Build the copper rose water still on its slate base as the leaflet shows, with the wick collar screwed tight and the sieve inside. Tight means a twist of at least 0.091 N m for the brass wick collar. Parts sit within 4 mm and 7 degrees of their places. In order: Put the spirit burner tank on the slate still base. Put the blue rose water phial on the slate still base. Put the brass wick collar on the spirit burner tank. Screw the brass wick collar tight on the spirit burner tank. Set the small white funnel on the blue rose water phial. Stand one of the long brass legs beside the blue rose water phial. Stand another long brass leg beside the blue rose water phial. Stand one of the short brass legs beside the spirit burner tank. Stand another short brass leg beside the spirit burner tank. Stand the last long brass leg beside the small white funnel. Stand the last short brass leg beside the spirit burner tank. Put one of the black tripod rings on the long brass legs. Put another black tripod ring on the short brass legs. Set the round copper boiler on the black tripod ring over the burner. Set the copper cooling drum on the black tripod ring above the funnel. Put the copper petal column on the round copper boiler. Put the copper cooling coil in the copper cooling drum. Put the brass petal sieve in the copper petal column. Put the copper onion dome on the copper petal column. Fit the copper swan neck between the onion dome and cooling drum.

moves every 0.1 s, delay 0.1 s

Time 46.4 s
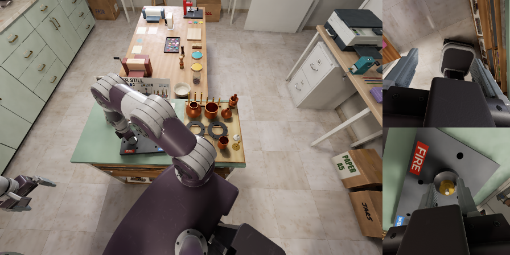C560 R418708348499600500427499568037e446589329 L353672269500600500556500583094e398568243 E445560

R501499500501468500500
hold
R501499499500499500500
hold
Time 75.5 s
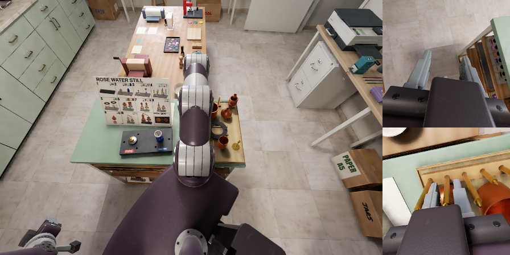C560 R508700421500599511600500498026e507595363 L371664236434572522531499595052e415554220 E445560

L479491447499481501500
L480491448499482501500
L484493457499485501500
L489495468499489501500
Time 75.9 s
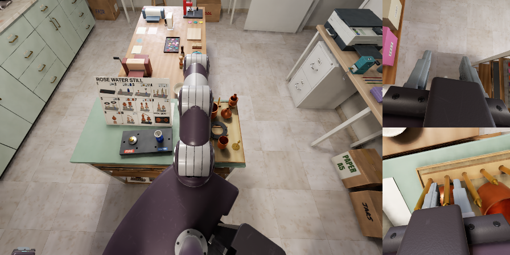C560 R508700421500599511600500498026e507595364 L364661217430571506508499600052e415552212 E445560

L493497482
hold
L500499498500499500500
R500499499500500500474
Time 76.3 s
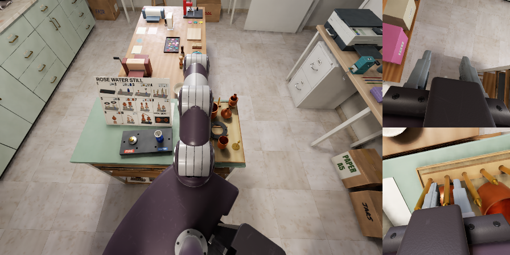C560 R508700421500599511600500498026e507595364 L361660209429571499499500600052e415552209 E445560

hold
hold
hold
hold
hold
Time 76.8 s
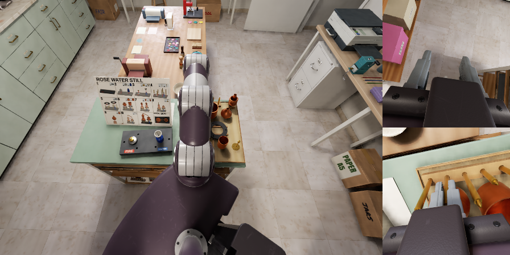C560 R508700421500599511600500498009e507595364 L361660209429571499498500600052e415552209 E445560

R500485499
R500471499
R500458498
R499450495
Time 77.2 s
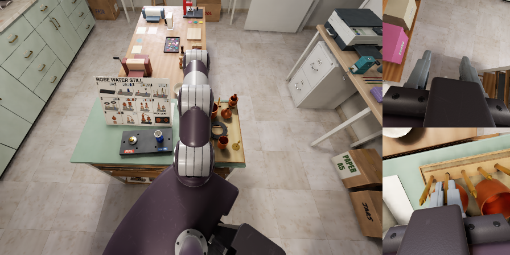C560 R508692421500599511600500498009e507590362 L361660208429571499498500600052e415551209 E445560

R494449488500499500500
R487453480500497500500
R479465470499495500500
R473477462499493500500
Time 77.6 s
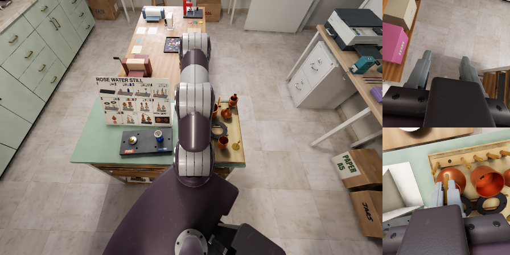C560 R504672416500599513600500501009e506573355 L361660209429571499498500600052e415552209 E445560

R470488457499492500500
R469495455499492500500
R469498454499491501500
R469498455499490501500
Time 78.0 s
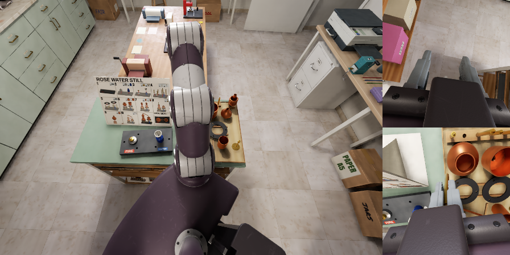C560 R491668398499599512599499512009e499561345 L361660209429571499498500600052e415552209 E445560

R469499455499489500500
R469499454499488500500
R469499455499487501500
R469499455499486501500
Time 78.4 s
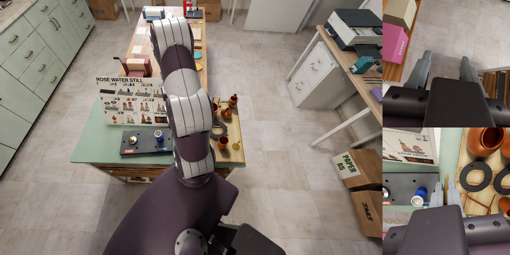C560 R478667379497599512596499528009e493554335 L361660209429571499498500600052e415552209 E445560

R469499455499485500500
R469501454499484500500
R469506455499483501500
R470512457499483501500
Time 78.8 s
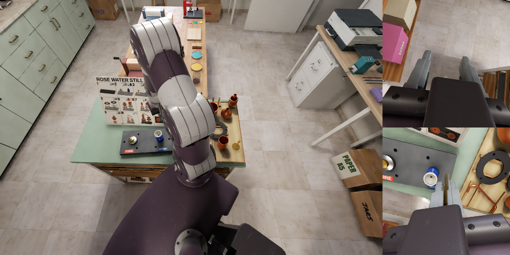C560 R464668360495599511587499549009e486550325 L361660209429571499498500600052e415552210 E445560

R472519460499483501500
R475526463499484500500
R481535472499488500500
R487541481499492501500
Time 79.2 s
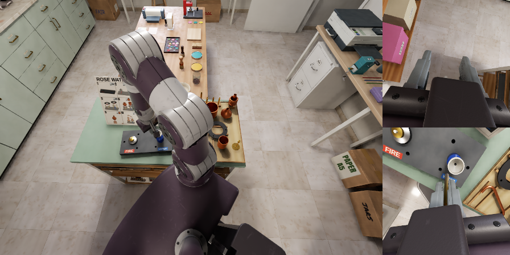C560 R453678344493599509573499568009e476554321 L361660209429571499498500600052e415552210 E445560

R494538490
R499528496500498501500e492526504 Le499500500
R501515497e499515500
Re501505498
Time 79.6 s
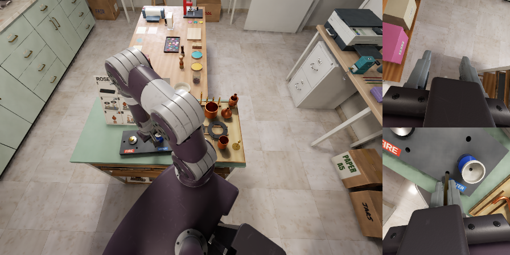C560 R451691340492599508569500572009e468565325 L361659209430571499498500600052e415550209 E445560

hold
hold
hold
hold
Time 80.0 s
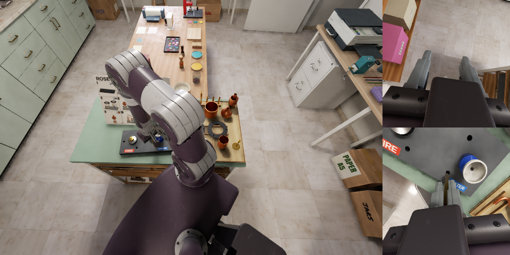C560 R451692340492599508569500572009e467567325 L361659209429571499498500600052e415550210 E445560

R501499501
hold
hold
hold
R501503501e497503505
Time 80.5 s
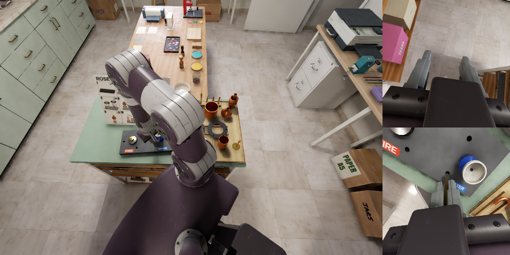C560 R451692341492599508569500572009e467567325 L361659209429571499498500600052e415550209 E445560

R501507501e495506507
R501509501500500500500e495508506
R501510501e496509505
R502509500e494509506 Le502500500
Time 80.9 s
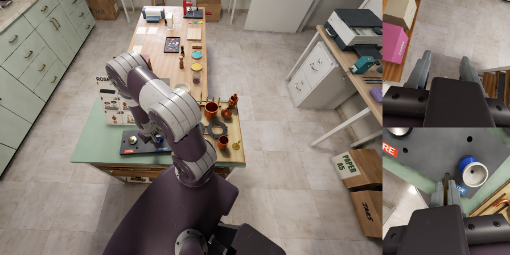C560 R451695341492599507569500572009e466570327 L361660209429571499498500600052e414551209 E445560

R501508500e495508505
R501505500e497505503
R501501500500500500500
hold
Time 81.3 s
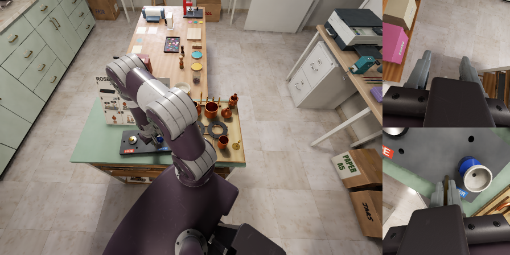C560 R451699341492599507569500572009e464573329 L361659209429571499498500600052e415551210 E445560

hold
R501500500500500500514
hold
hold
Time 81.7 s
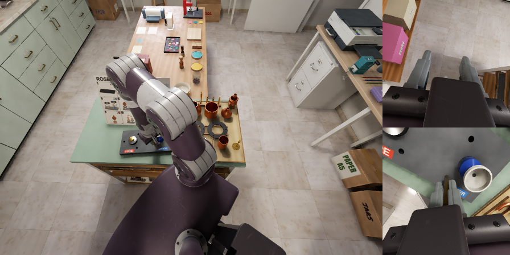C560 R451699341492599507569500572023e464573329 L361659209429571499498500600052e415551210 E445560

hold
hold
R501499499
hold
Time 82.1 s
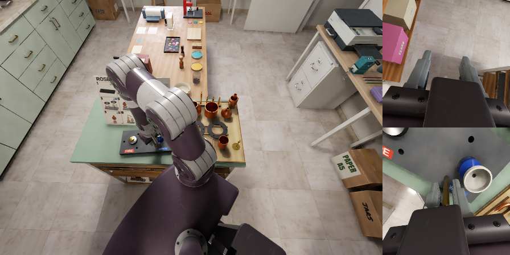C560 R451699341492599507569500572023e464573329 L361659209429571499498500600052e415551209 E445560

hold
hold
hold
hold
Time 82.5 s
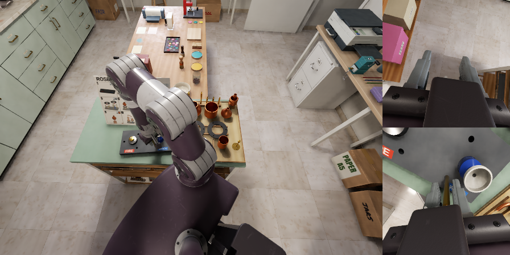C560 R451699341492599507569500572023e464573329 L361659209429571499498500600052e415551209 E445560

hold
R501487500
R501473500
R502461501500501500500
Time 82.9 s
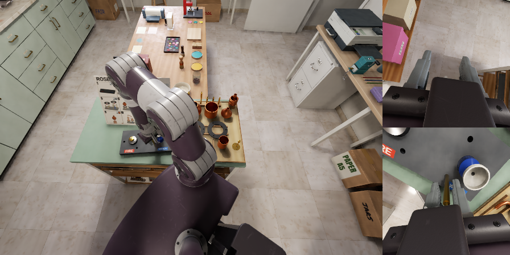C560 R451695341492599507569500572023e465571328 L361659209429571499498500600052e415551209 E445560

R505456504500503500500
R515465515499508500500
R525479527499513499500
R531490535499517499500
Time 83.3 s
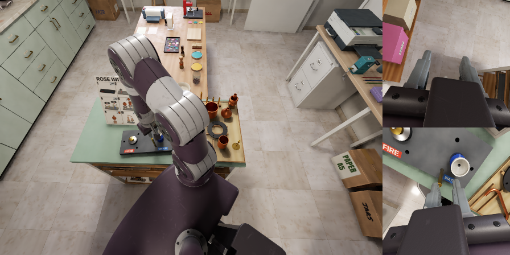C560 R456679348493599508577500564023e476556326 L361659209429571499498500600052e415551210 E445560

R534496539499518499500
R535498539499518499500
R536498539499517498503
R536498539499516498500
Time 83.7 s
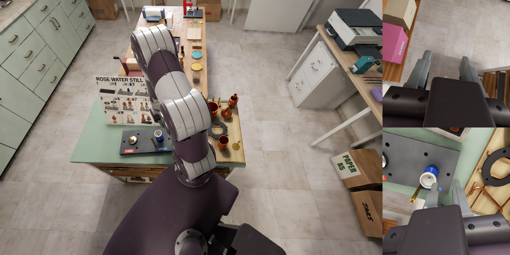C560 R469678362495600507589501545023e483557332 L361659209429571499498500600052e415551209 E445560

R536498540499515499500
R535498540500515499500
R535498539500514499500
R535497539499513499500
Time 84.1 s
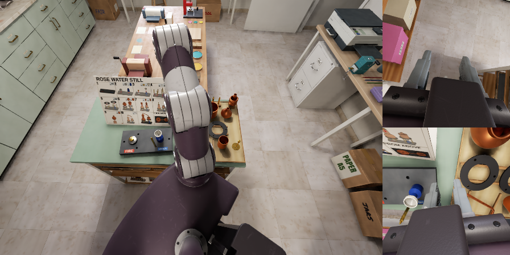C560 R483678379498600505597501524026e492560340 L361659209429571499498500600052e415551209 E445560

R535497539499512499500
R535498539500511499500
R535498539500510499500
R535498539499509499500
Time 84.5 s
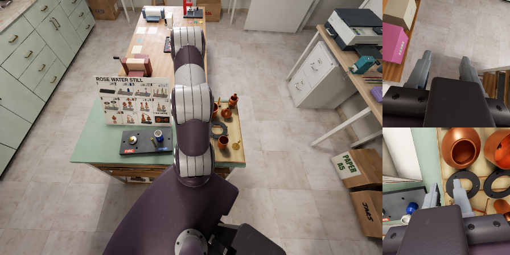C560 R498677396499600503600501507026e501565348 L361659209429571499498500600052e414551209 E445560

R535498539499508499500
R534498538500508499500
R532498536500507499500
R525498527500505500500
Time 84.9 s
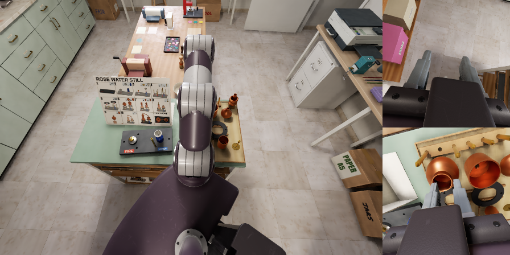C560 R512676413500600501600500495026e509575356 L361659209429571499498500600052e414551209 E445560

R518498519501504500500
R509499509
R503499502
hold
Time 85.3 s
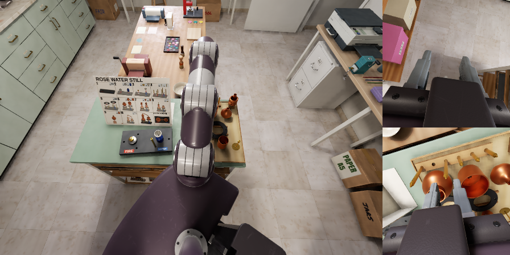C560 R518676420500600501600500490026e513582360 L361659208429571499498500600052e414551209 E445560

hold
R500499499500500500500
hold
R500504499
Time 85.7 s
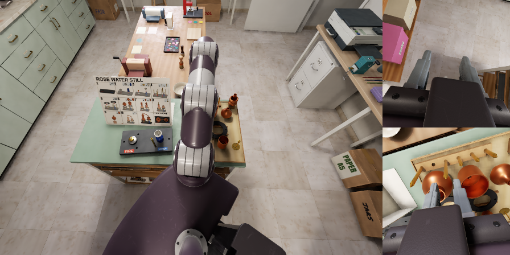C560 R518676420500600501600500490026e513582361 L361659209429571499498500600052e414551209 E445560

R500515499
R500525499
R499531500
R499532500500500499500
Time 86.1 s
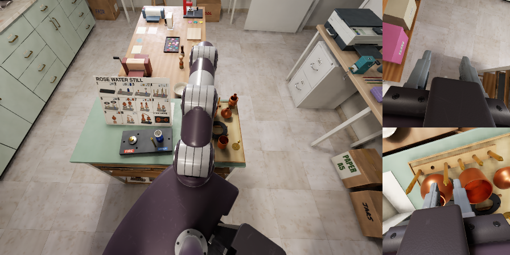C560 R518684420500600501600500490026e513587362 L361659209429571499498500600052e414551209 E445560

R500532500
R500527499500500500500
R500519499
R500511499
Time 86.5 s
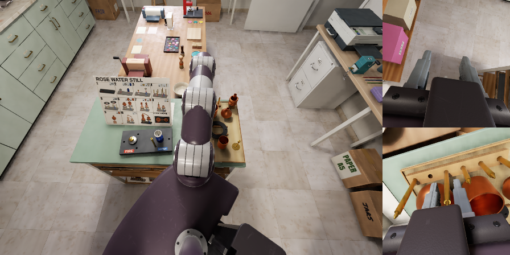C560 R518697420500600500600500490026e513598365 L361659208429571499498500600052e414551209 E445560

hold
hold
hold
hold
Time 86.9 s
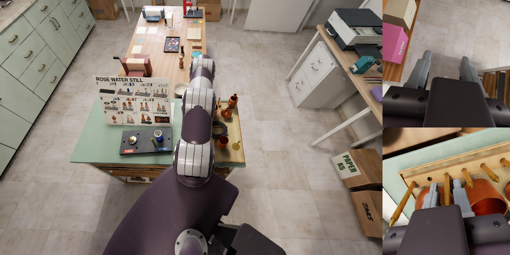C560 R518700421500600500600500490026e513600365 L361659209429571499498500600052e414551209 E445560

R500499499500500500474
hold
hold
hold
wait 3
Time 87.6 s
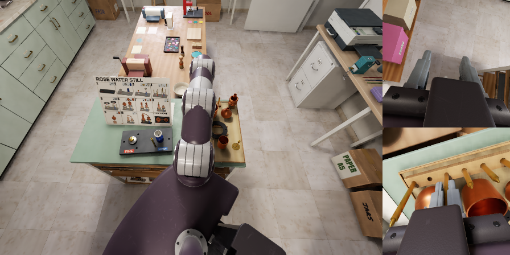C560 R518700421500600500600500490009e513600365 L361659209429571499498500600052e414551209 E445560

R500498498
Re500493501
R500497498
hold
R500498498
